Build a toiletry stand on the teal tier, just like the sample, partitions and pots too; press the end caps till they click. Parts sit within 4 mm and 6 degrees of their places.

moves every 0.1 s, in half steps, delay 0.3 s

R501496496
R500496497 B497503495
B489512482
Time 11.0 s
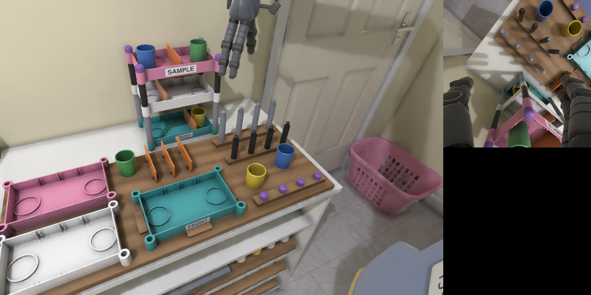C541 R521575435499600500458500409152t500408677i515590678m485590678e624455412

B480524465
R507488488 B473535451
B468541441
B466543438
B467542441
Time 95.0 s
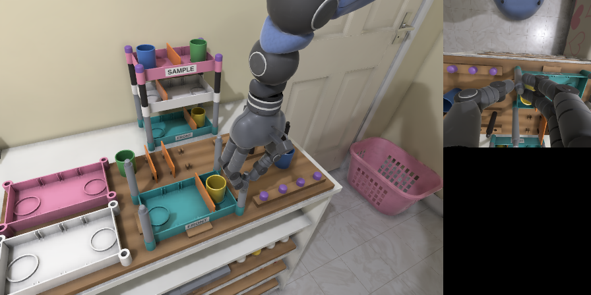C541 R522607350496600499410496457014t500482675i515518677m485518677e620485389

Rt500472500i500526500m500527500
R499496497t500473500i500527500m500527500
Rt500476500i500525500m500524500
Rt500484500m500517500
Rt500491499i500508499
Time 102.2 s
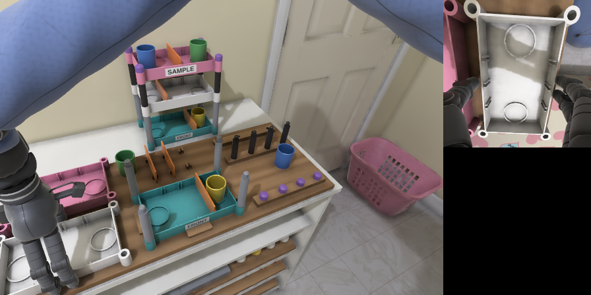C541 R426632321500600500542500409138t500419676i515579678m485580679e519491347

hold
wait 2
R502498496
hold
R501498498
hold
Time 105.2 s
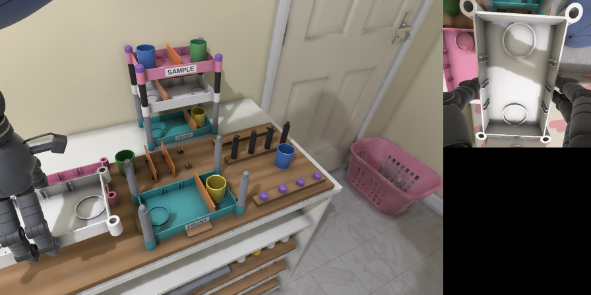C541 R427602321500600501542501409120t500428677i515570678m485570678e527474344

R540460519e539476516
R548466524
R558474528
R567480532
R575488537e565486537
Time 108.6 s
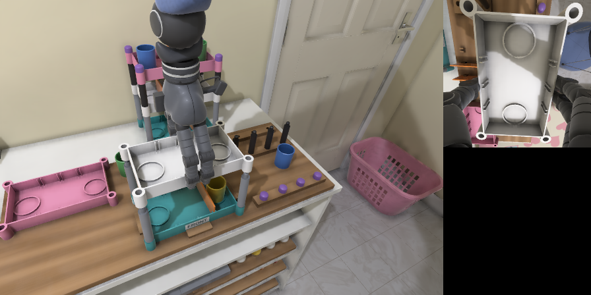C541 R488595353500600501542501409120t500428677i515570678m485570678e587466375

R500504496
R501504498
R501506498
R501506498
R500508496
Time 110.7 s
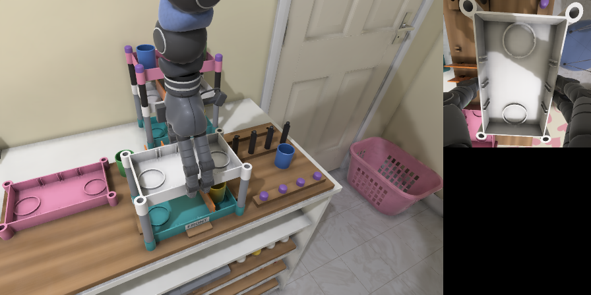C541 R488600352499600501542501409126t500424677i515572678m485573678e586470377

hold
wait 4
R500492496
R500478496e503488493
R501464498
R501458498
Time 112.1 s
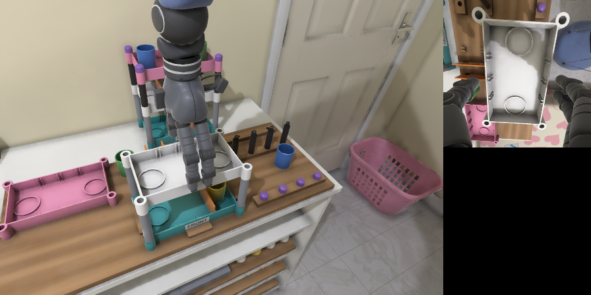C541 R488593352499600501542501409139t500418677i515580678m485580678e588465375

R491470518t500513500i500489500m500489500
R485470533500508500500t500513500i500488500m500488500
R480478544501520498500i500488500m500488500
R476486548500528500500t500504500i500488500m500488500e487506499
R477492545500534500500t500503500i500488500m500488500
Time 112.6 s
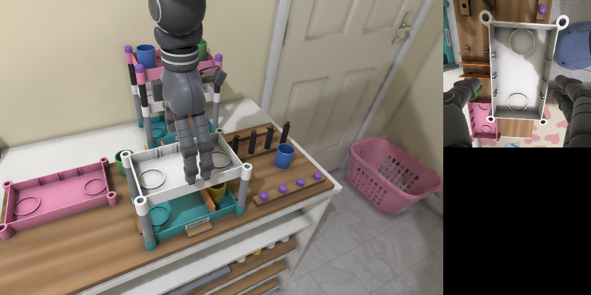C541 R487589354499600501542501409131t500423677i515577678m485576678e589464374

R480492544502536501500t500505500i500488500m500488500
R481494540502536501500t500507500i500488500m500488500
R482498538502536501500t500509500i500488500m500488500
R481500536502536501500t500509500i500488500m500488500
R482502534502536501500t500509500i500488500m500488500
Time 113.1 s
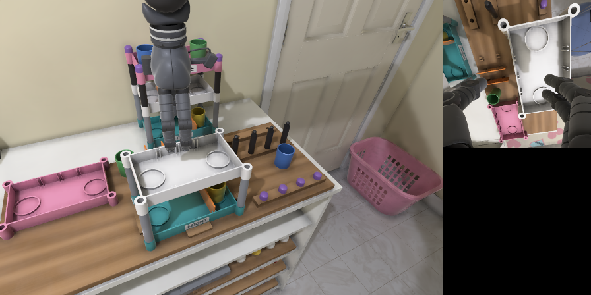C541 R482586366499600500520500402103t500433677i515559678m485559678e587465375

R484504534500536500500t500509500i500488500m500488500e481516505
R484506534500536500500t500510500i500488500m500488500
R485510531502536501500t500512500i500488500m500488500
R486516529502536501500t500512500i500488500m500488500
R487518527502538501500t500512500i500488500m500488500
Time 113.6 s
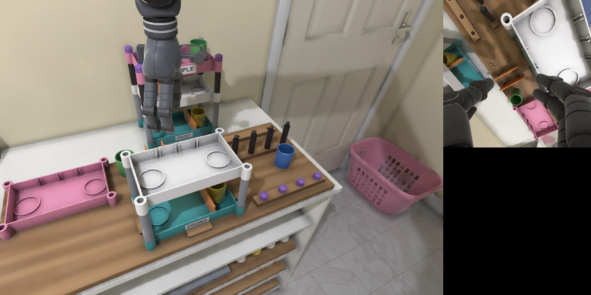C541 R477586377499600500485500401073t500446677i515542678m485541678e583470376

R488524523502536501500t500512500i500488500m500488500
R490530520500536500500t500513500i500495500m500495500
R492534514500536500500t500513500i500494500m500495500e485532511
R494538508502536501500t500513500m500497500
R497538503502536501500t500503499i500496499m500496499
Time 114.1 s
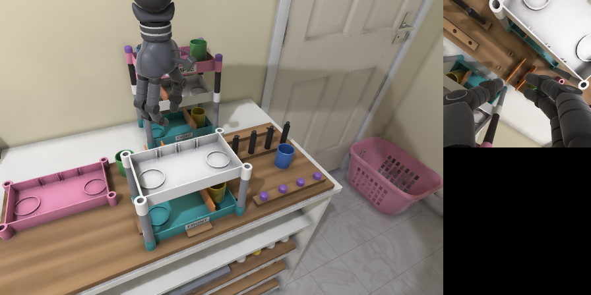C541 R473591387500600500451500413038t500463677i515524678m485523678e579477379

R500542500500536500500t500511495i500489496m500489496
R501546498500536500500t500504499i500498499m500498499
R501552498502534501500t500512497i500493498m500494498
R500554496502528501500t500517494i500489496m500490496e492542514
R500554496499520502500t500498501i500502501m500502501e493538512
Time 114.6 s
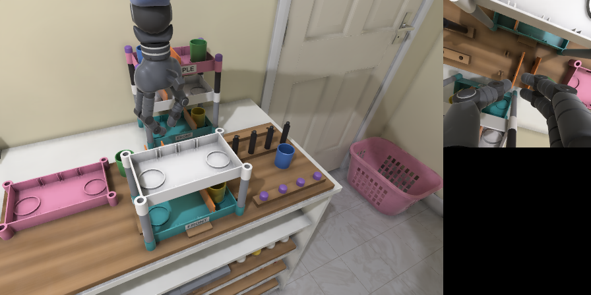C541 R472603390500600500422500438012t500480676i515514677m485514677e576486383

R502546496499512502500t500491504i500508503m500507503
R503534499
R501518498
hold
hold
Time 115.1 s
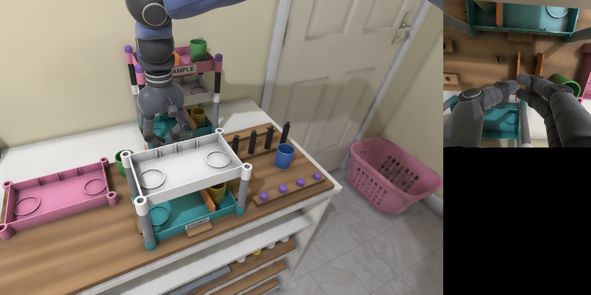C541 R472618390500600500409500458001t500487674i515511676m485511676e575495386

hold
hold
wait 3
R502496496
hold
R501496498
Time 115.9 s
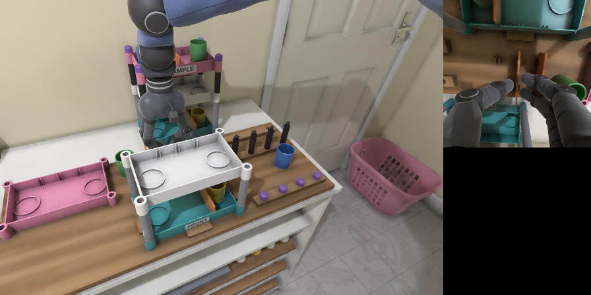C541 R472621390500600500409500458011t500482677i515516678m485515678e575497387

hold
R501506498
R502520496
R502528496
R502526496
R502518496
hold
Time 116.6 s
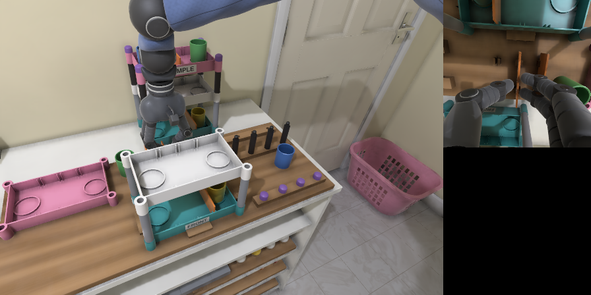C541 R472624390500600500409500458011t500482677i515516678m485515678e574499387

hold
hold
hold
Rt500505500i500495500m500496500
hold
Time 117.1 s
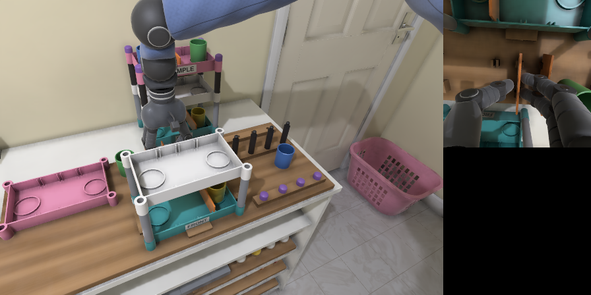C541 R472628390500600500409500458011t500482677i515516678m485515678e574501388

Rt500505500i500495500m500495500
Rt500505500i500495500m500495500
Rt500501500i500499500m500495500
Rt500506497i500495498m500496498
Rt500516492i500487494m500489494
Rt500526486i500480490m500482490
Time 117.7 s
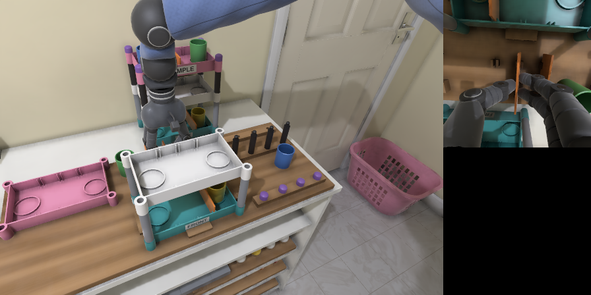C541 R472628390500600500409500458002t500487677i515511679m485511678e574501388

R501486498t500527485i500479489m500480490
R501464498i500478489m500479490
R501442498e500468489
R502426496501500498500
R500412496
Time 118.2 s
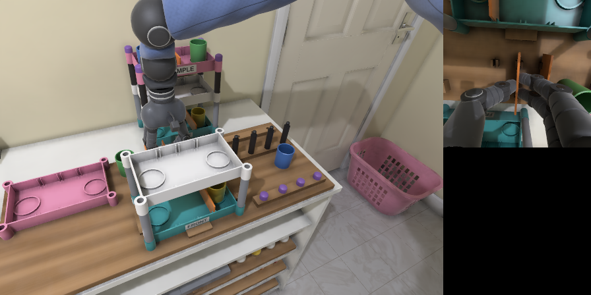C541 R472627390499600500409499458000t500490676i515510678m485510677e574501388

R499404497
R499402497e505454483
R500408496e503454482
R500418489e502462484
R501428483e501462481
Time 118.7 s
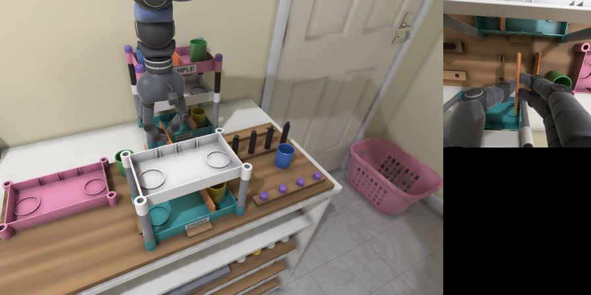C541 R472609390500600500409500458000t500490676i515510678m485510677e577490385

R501436477e501448472
R504444469e502448473
R506454459e505466483
R509466452
R510478448500500500500
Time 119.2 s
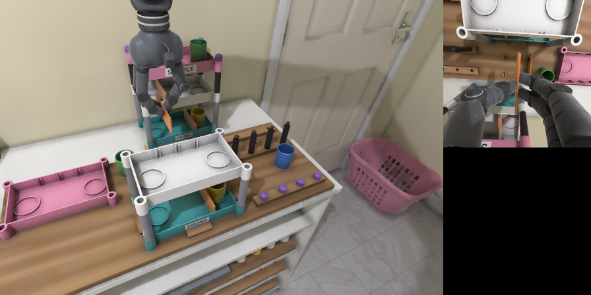C541 R472587388500600500409500458000t500490676i515510678m485510677e580476379

R511488437
R512496427
R513504417e501498498
R513510415e498500499
R513510417e496504500
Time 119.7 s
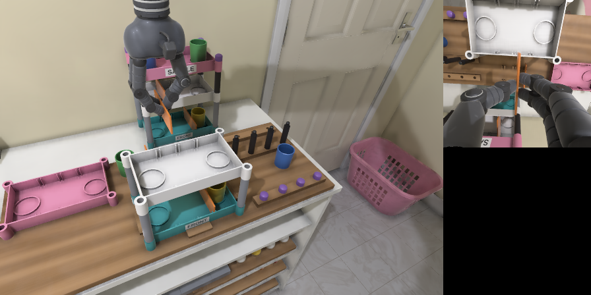C541 R475578374499600500409500457000t500490676i515510678m485510677e582469376

R511510431e495506502
R509510445
R507514462
R504524480
R500520494
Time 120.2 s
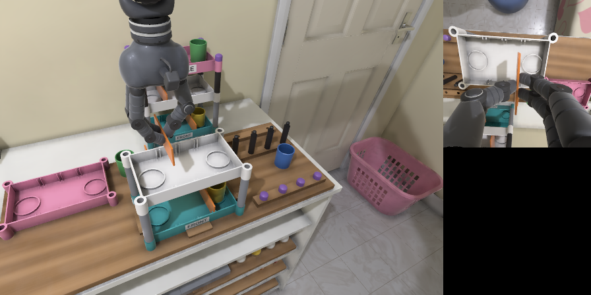C541 R478581353500600501410500457000t500490676i515510678m485510677e582468375

R501508498
hold
hold
hold
R500500496498500504500
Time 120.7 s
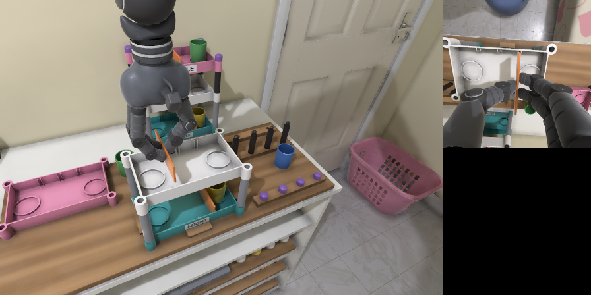C541 R479585348500600500410500457000t500490676i515510678m485510677e581471376

R500502496495500507500
R502504496
R499502497
hold
hold
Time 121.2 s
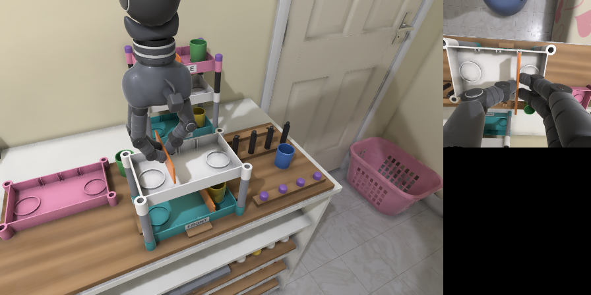C541 R479586348497600498410497458000t500490676i515510678m485510677e583472378

R502498496
hold
hold
hold
R499500497t500524487
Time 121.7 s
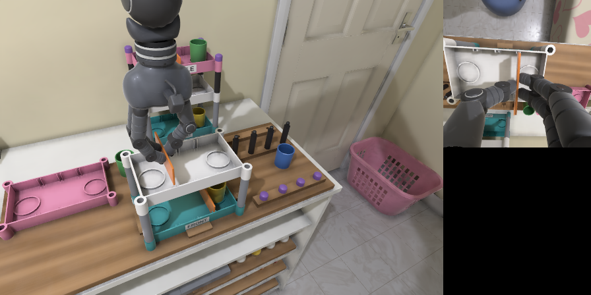C541 R479586348497600498410496457000t500490676i515510678m485510677e583473378

R499504497
R501508498
R501508498
R502508496
R502496496
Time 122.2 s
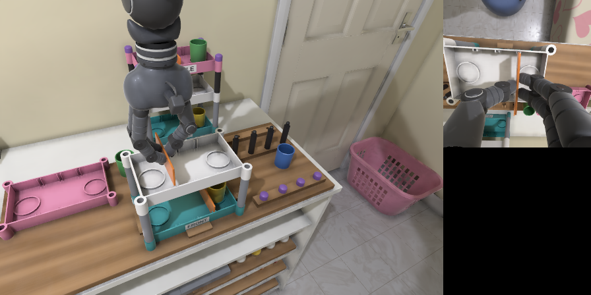C541 R479587348497600498410496458000t500490676i515510678m485510677e583473379

hold
R499496497
hold
Rm500478489
hold
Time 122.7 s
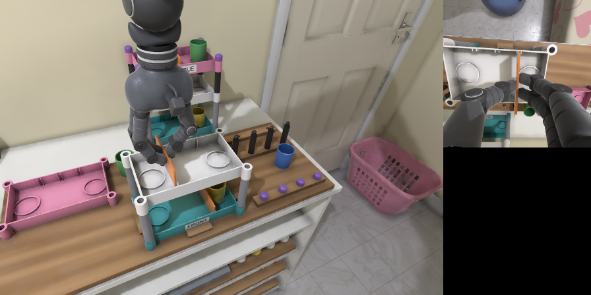C541 R479588348497600497410496458000t500490676i515510677m485510678e583474379

R500496496502502501500
R500490496505502504500
R500486496506502507500
R502490496505502504500
hold
hold
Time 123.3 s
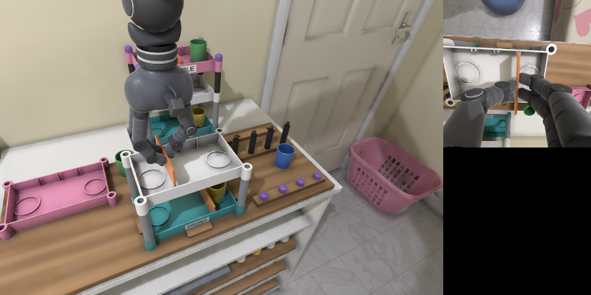C541 R479587348496600499409496458000t500490676i515510677m485510678e583474379

hold
R500498496
hold
R500498494
hold
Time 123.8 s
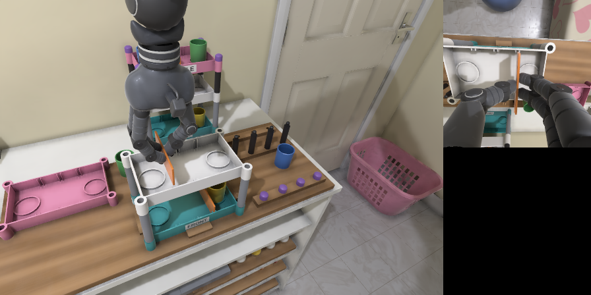C541 R479587348494600501409495459000t500490676i515510677m485510678e584473379

hold
hold
R501502498498500499500
R500506496496498498500
R500508496
R500508496
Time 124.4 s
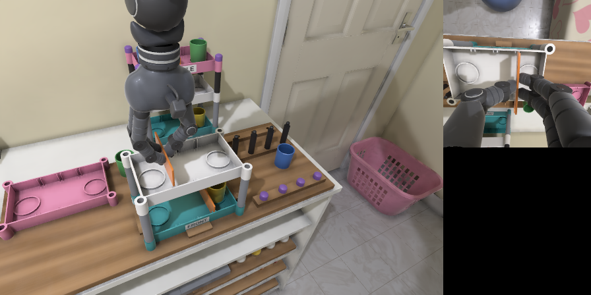C541 R479587348494600501409495459000t500490676i515510677m485510678e584473379

R502494496
hold
hold
hold
hold
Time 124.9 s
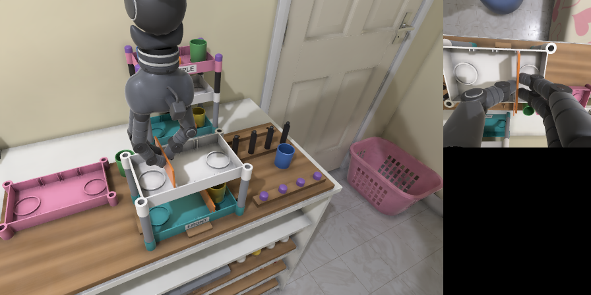C541 R479588347495600499409495458000t500490676i515509677m485510678e584474379

hold
hold
R501494498501500498500
R501492498
R500494496m500477488
R500498496502498501500
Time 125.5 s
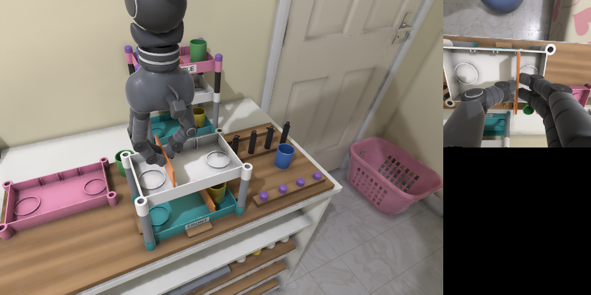C541 R479588347495600499409495458000t500490676i515510677m485510678e584474379

R499502497
R499504497
R502508496
R501498498
hold
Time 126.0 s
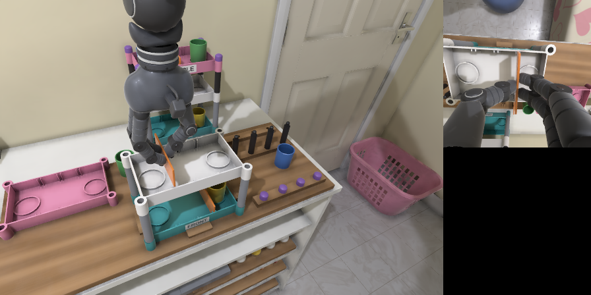C541 R479587347495600500410496457000t500490676i515510677m485510678e583474379

hold
hold
hold
hold
R500496496
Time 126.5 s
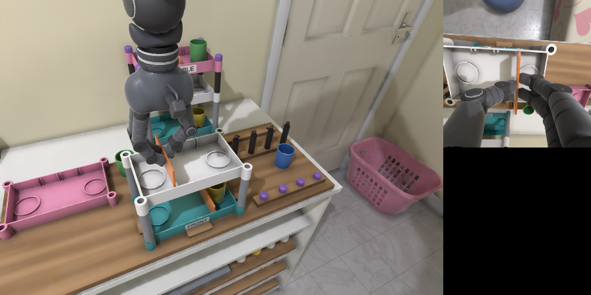C541 R479588348495600500410496457000t500490676i515510678m485510678e583474379

R502492496498500499500
R501490498
R501494498498500499500
hold
R499502497
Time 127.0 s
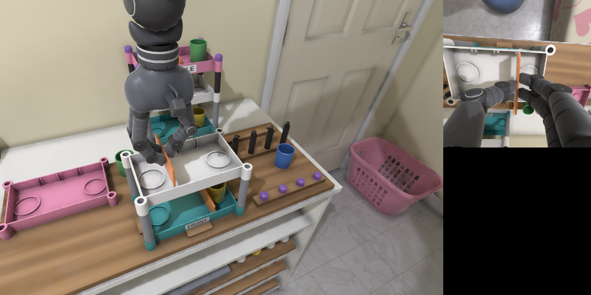C541 R479587347495600499410495457000t500490676i515510678m485510678e583474379

R499504497
R500506496
R502508496
R502508496
R501508498
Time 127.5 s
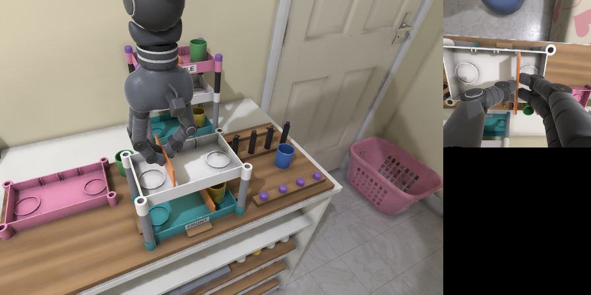C541 R479588348496600498410495458000t500490676i515510678m485510678e583475379

R499508497
R500508496
R500508496
R501508498
R501510498
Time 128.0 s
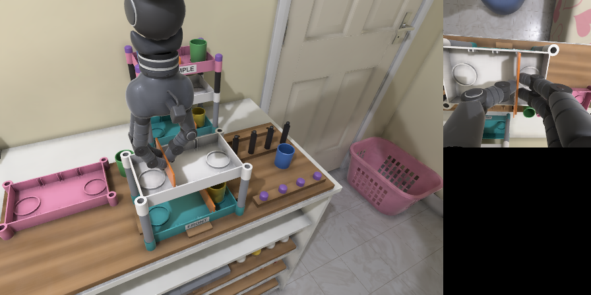C541 R479590348496600498410495458000t500490676i515510678m485510678e583476380

R502508496
hold
hold
hold
R499498497
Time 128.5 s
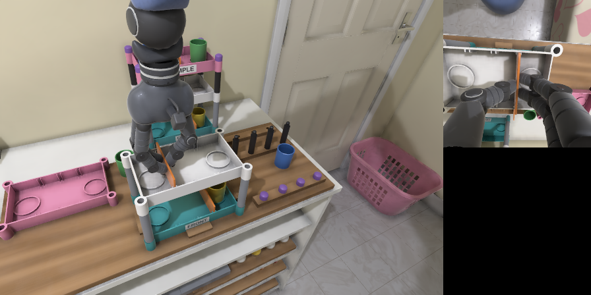C541 R479594348496600498410495458000t500490676i515510678m485510678e582478381

hold
R498498499
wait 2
Rt500522488i500479490m500478488
Rt500511495i500490496m500489495
Rt500499500i500500501m500500501
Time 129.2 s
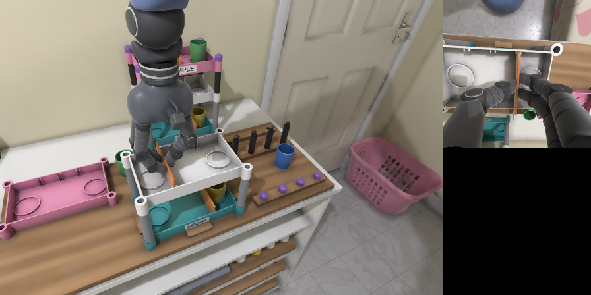C541 R479594348496600498410495458000t500490676i515510678m485510678e582478381

Rt500499500i500502500m500502500
Rt500498500i500503500m500503500
Rt500497499i500504499m500504499
Rt500491500i500509500m500509500
Rt500489500i500510500m500510500
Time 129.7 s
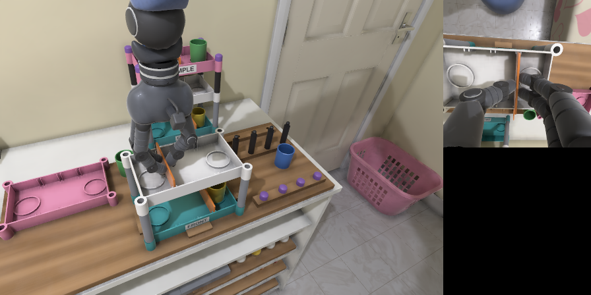C541 R479594348496600498410495458002t500487676i515512678m485512678e582478381

Rt500492501
hold
hold
R502496496t500499500
hold
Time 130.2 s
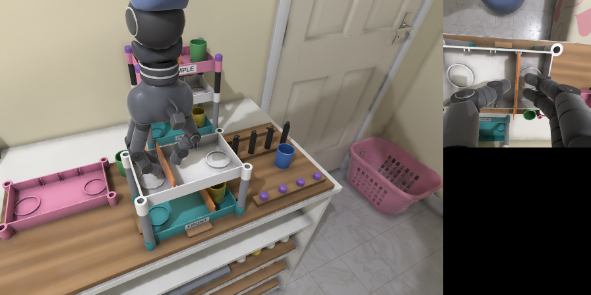C541 R479594348496600498410495458023t500477676i515522678m485522678e582478381

hold
R499496497
hold
R499494497
R502482496e506490496
R502462496
R502452496
R501452498
R506466507500502500500
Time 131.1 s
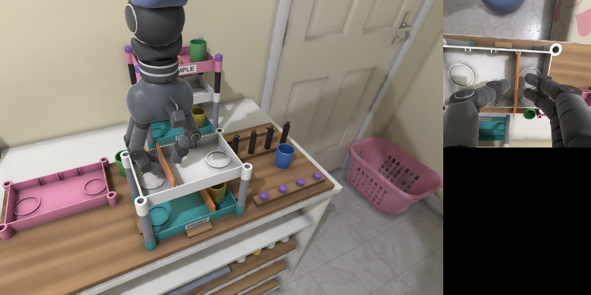C541 R479592348496600498410495458025t500476676i515523678m485523678e583477380

R516480519500504500500
R529488534501506498500e535500510
R540494545501508498500e545502512
R552498554501510498500e556508516
R560502564501512498500e563516519
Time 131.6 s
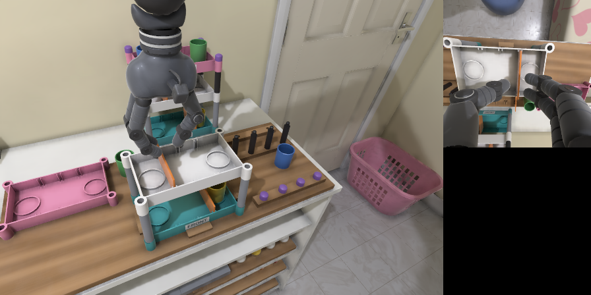C541 R480582350495600498409495459025t500476676i515523678m485523678e587473379

R566504572501514498500e567510517
R568506576502516496500e564490502
R568508576502518496500e562492502
R567510575502518496500e561512510
R565514574502516496500e557524515
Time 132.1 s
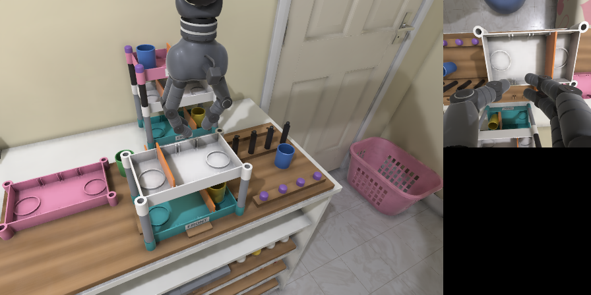C541 R493583365496600499406496467025t500476676i515523678m485523678e604474383

R561520568502514496500e551526512
R551524555502510496500e540526512
R538526544503508499500e530524512
R526532530503508499500
R517538516503506499500
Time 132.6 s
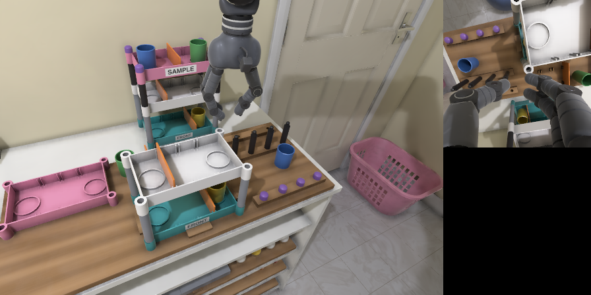C541 R514587388499600499401499484025t500476676i515523678m485523678e621476385

R510546506503504499500
R504552500e495542517
R501550498500502500500e495542517
R502542496
R502524496
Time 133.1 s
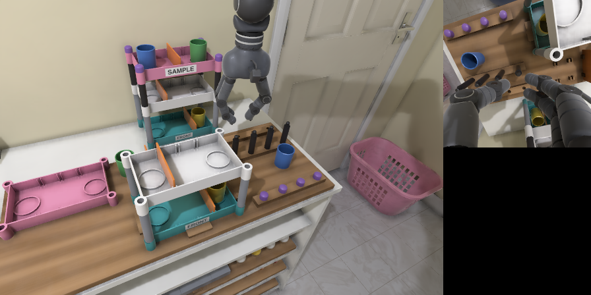C541 R521598396500600500401500490025t500476676i515523678m485523678e625483388

R500506496
hold
hold
hold
hold
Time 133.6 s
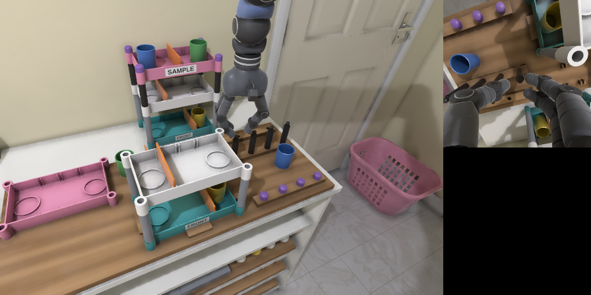C541 R521608397500600500400500491025t500476676i515523678m485523678e624489391

hold
R501496498
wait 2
R502498496
R502510496
R500526496
R499534497
R501534498
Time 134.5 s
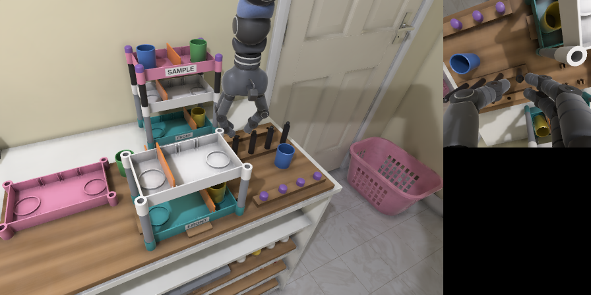C541 R521608397500600500400500491025t500476676i515523678m485523678e625489391

R502528496
R502520496
R502508496
Re496496498
hold
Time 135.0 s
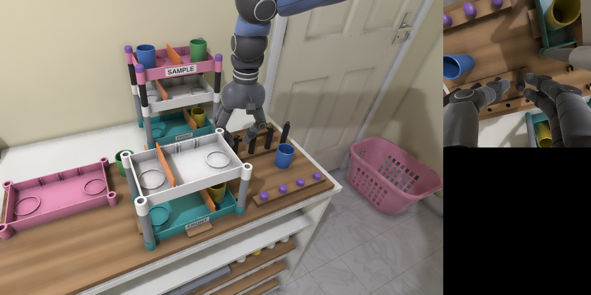C541 R521617396500600500400500491025t500476676i515523678m485523678e623494393

R499496497
Rt500504500i500496500m500496500
Rt500510500i500495500m500490500
Rt500506500i500495500
Rt500505500i500495500m500495500
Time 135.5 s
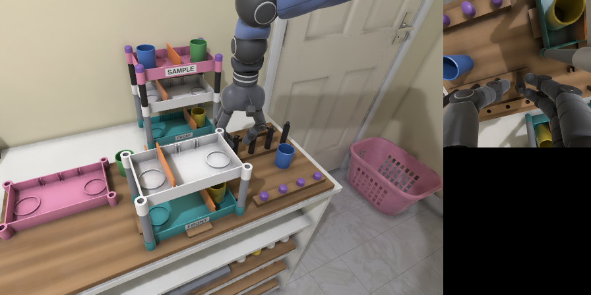C541 R521618396500600500400500491025t500476676i515523678m485523678e623494393

Rt500503500i500495500m500497500
Rt500501500i500499500m500499500
Rt500509496i500493497m500493497
Rt500517492i500487494m500487494
R501494498t500518491i500485494m500486494
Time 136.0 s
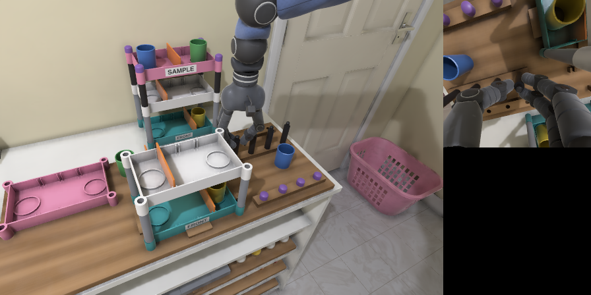C541 R521618396500600500400500491009t500484677i515517679m485514678e623494393

R501476498t500515494i500487495m500491497
R499452497t500512494m500494498
R500432496501498498500
R500420496t500512495i500488495m500495498
R497416497500496500500e506464485
